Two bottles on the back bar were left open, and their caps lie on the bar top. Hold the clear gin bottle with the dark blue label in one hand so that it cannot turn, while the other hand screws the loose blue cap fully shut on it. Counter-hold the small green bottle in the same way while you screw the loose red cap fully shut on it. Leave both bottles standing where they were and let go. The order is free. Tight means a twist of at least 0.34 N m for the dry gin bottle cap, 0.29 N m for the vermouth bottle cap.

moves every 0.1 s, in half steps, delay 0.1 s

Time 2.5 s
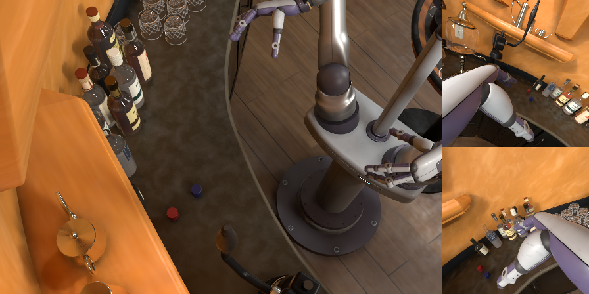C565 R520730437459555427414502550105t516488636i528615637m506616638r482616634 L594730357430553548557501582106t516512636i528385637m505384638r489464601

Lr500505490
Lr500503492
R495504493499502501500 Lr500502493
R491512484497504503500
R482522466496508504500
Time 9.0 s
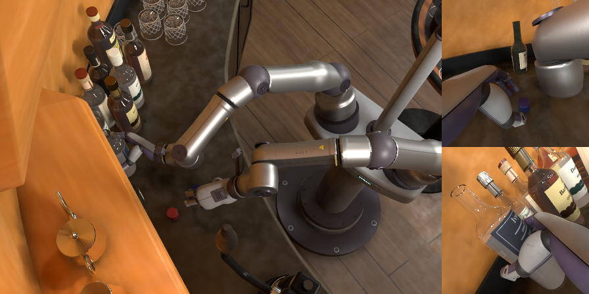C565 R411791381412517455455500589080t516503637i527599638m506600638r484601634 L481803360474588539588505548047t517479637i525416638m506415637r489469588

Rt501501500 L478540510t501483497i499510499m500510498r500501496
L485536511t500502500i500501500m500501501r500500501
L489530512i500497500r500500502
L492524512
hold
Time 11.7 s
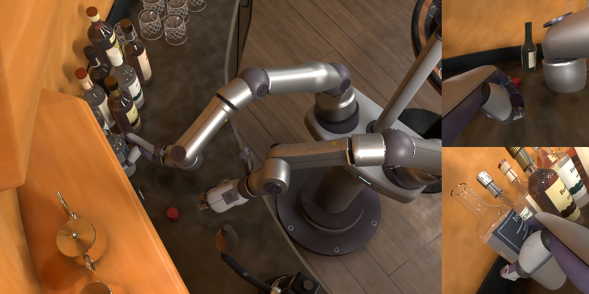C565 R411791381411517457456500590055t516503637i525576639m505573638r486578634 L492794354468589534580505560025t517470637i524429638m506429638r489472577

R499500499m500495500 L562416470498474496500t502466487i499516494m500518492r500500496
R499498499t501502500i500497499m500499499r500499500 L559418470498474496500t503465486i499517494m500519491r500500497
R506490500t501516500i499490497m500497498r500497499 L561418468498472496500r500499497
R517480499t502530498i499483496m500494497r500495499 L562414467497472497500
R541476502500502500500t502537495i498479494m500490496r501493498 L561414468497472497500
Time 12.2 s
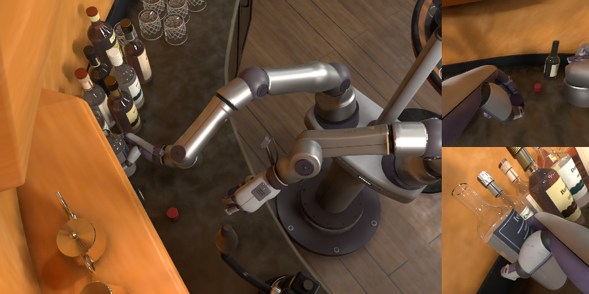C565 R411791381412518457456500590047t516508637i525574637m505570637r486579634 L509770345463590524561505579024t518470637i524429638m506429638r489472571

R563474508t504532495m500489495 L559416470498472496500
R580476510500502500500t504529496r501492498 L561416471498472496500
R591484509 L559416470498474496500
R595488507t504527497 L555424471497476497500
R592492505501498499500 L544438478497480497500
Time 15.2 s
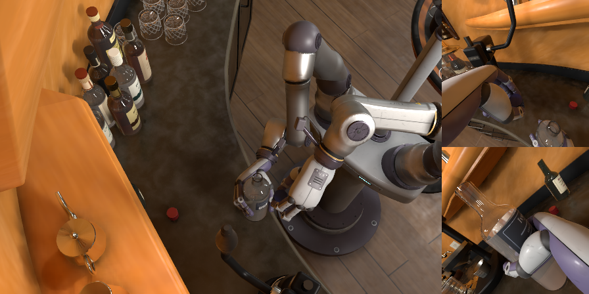C565 R522790339519516403402499480040t516513636i524571637m506568637r486577633 L532738332460592507529505596024t516470637i524430638m505429638r489472570

R501510501503500500500
hold
hold
R500504503
R500500503
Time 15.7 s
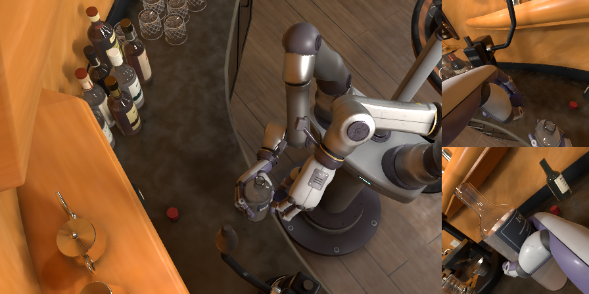C565 R522791338520517404402499480040t517512636i524571637m505567637r486577633 L532738332460592507529505596024t516470637i524430638m505429638r489472570

hold
hold
L492502512500494500500
L483504525500484500500
L471506541499474499500
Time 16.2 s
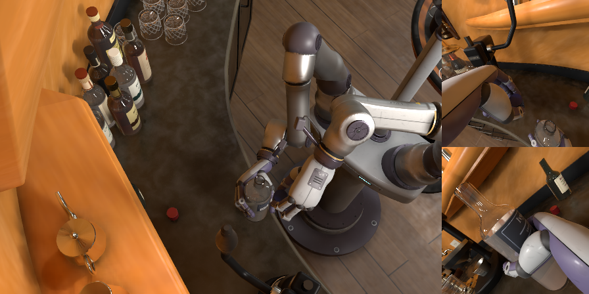C565 R522791338520517403402499480040t516512636i524571637m506567637r486577633 L531738334460591506526505597024t516470637i524430638m506429638r489472570

L462508552500468500500t502473492m500516493
L459514558500466500500t502470490i499514496m500518492
L462518552499466499500t503467488i499515495m500519491
L474524535499478499500t503465486i499516494m500520490
L488528516500492500500
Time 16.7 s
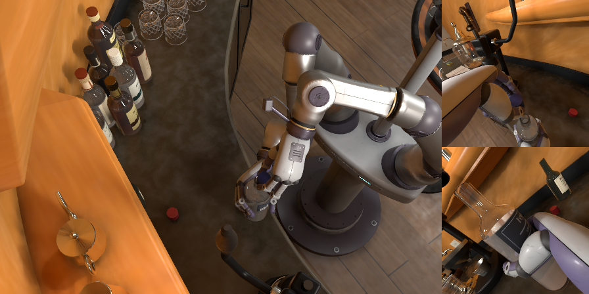C565 R522791338520517403402499480040t516512636i524571637m506567637r486577633 L521743347461592493496505600024t517470637i524430638m506429638r489472570

L500518503500498500500t502465487
Lt501472491i499513496m500516493
Lt500475493i499511497m500515494
Rt502529497i499485496 Lt500475492
L501500501
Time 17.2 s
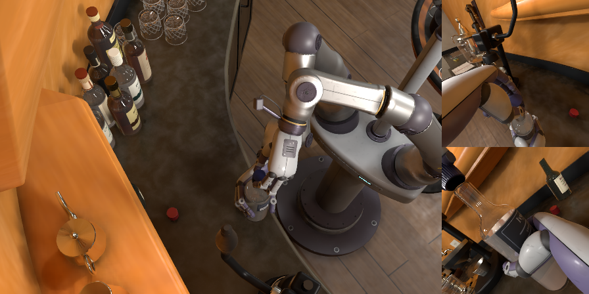C565 R522791338520517404402499480040t516512636i524571637m506567637r486577633 L521745347461592493495505600024t517470637i524430638m505429638r489472570

L505506510497500500500
L508512518494500500500
L506512514492500503500
L503512505490500505500
L501510501493500505500
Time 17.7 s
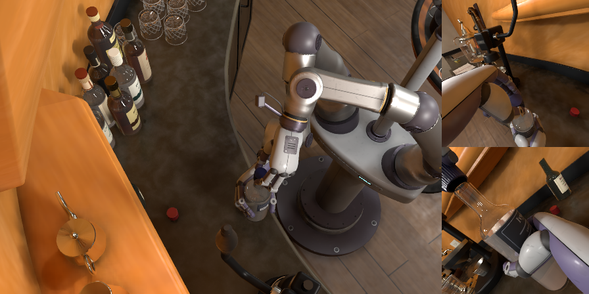C565 R522791338520517404402499480040t516512636i524571637m506567637r486577633 L522747350459591489495510599024t517470637i524430638m506429638r489472570

L499508499495500503500
L497504495
L495504493
L497502492503500500500
L497502495504500498500
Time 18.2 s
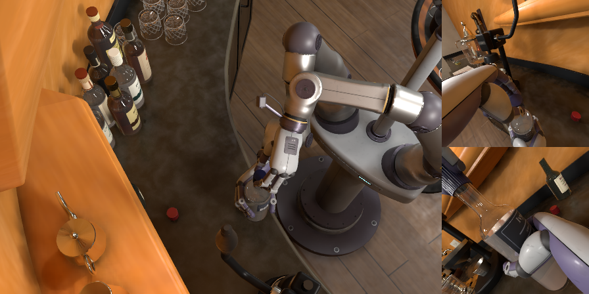C565 R522791338520518404402499480040t516512636i524572637m505567637r486577633 L521749349458589486494513599024t517470637i524430638m506429638r489472570

L497502495507500495500t500472491i499513496m500517492
L497504495509500492500t501468489i499515495m500518491
L498506496511500494500t501465486i499516494m500520490
L499508499511500494500
L500506500507500495500
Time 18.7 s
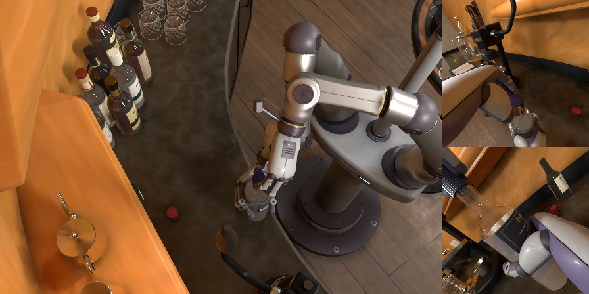C565 R522791338520518404402500480040t516512636i524572637m505567637r486577633 L521750348462592493495505600024t517470637i524431638m505430637r489472570

Lt501465487i499515495
Lt500472490i499511496m500516492
Lt500475492i499509497m500514493
L500502500
L500508500
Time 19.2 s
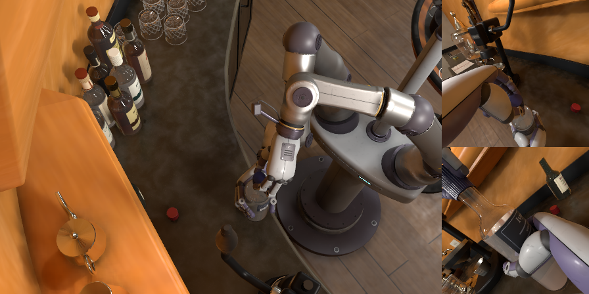C565 R522791338520518404402499480040t516512636i524572637m506567637r486577633 L521751348463593495495503600024t517470637i524430638m506429637r489472570

L500516500
L500520500
L500520500
L500512500
L499504499500502500500
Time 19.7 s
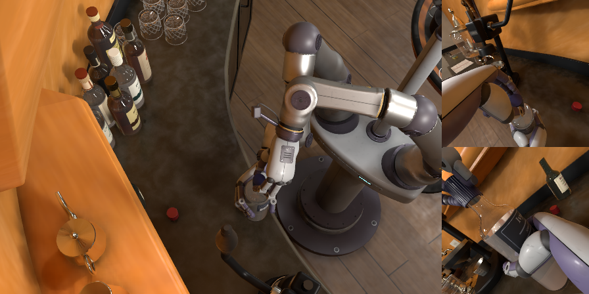C565 R522791338520518404402500480040t516512636i524572637m505567637r486577633 L521755348464593495495503600024t517470637i524430638m506429637r489472570

L499500499500518500500t500473491i499511496m500516493
L500500497500536500500t501470490i499513496m500517493
Rt500529497i499485496m500491496r500493498 L501500496501550501500t501466487i499514495m500519491
L500500494501562501500t502465487i499515495
L500500494501568501500
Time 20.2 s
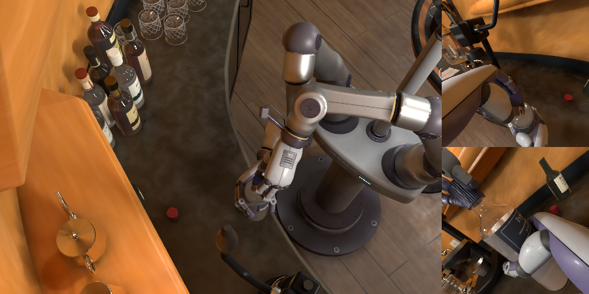C565 R522791338520518404402500480040t516512636i524572637m505567637r486576633 L521755348464593506525503597024t517470637i524431637m506429637r489472570

L498500496501568501500i499514495m500519491
L497500495501570499500
L497500495501570499500
L497500495501568501500
L496500496501568501500
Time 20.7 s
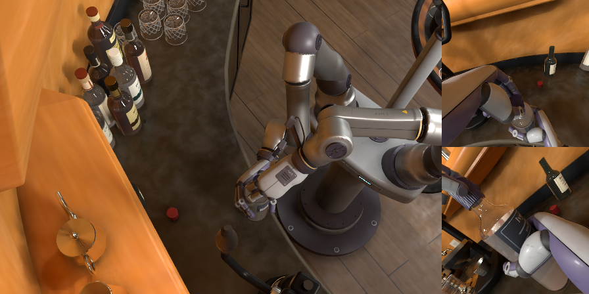C565 R522791338520518404402500480040t516512636i524572637m505567637r486576633 L521755348476593527578502563024t518471637i524431637m506430637r489472570

L494498497501570501500t500464486
L494498497501568501500
L494498497501560501500
L496498499501546501500
L499498499501526501500
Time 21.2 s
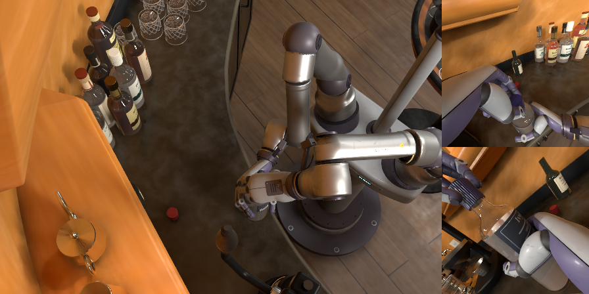C565 R522791338520518404402500480040t516512636i524572637m506567637r486576633 L521755348496593537600503505023t518471637i524431637m505430637r489472570

hold
hold
hold
L499498499500498500500t499481495i500507498m500509496
Lt500499500i500499500m500499500
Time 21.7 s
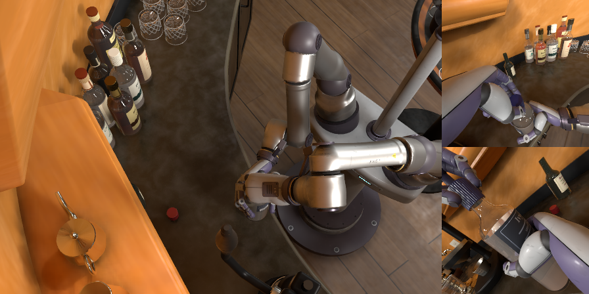C565 R522791338520518404402500480040t516512636i524572637m505567637r486576633 L521755348497593537600503502024t518471637i524431637m505430637r489472570

L500498500500496500500t500501500
L500498500500492500500t500501500i500499500m500498500
L500500500501476501500t500501500i500498500m500498500
L501500499503456500500t500501499i500497500m500497500
L504500501503438500500t499505499i501492500m500492500r500500507
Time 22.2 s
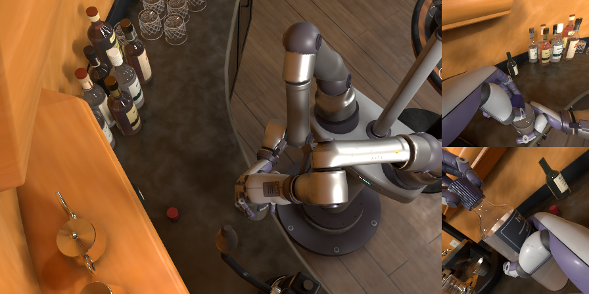C565 R522791339520518404402500480040t516512636i524572637m506567637r486576633 L521755348490592537598502522032t518476638i524428637m506427637r489472570

L503502503503428500500t498504499r500499510
L504500504503426503500i500495500r500499510
L503500505503428503500t499500500r500498510
L503500505502426504500t500498500i500499500r500498508
L503502505502420504500
